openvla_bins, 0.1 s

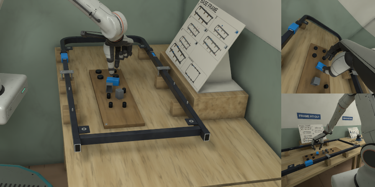R -118 -113 1680, -4 82 56, 10 -56 82, 38, tips 21 37 177, 33 96 178, 9 97 178, -14 57 93, -30 55 85. Base. Camera 764, 6 -89 -45

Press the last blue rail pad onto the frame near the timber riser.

128 128 128 128 128 128 71 128 128 128 128 128 128 128 128 128 128 128 128 128 128 128 128 128 128
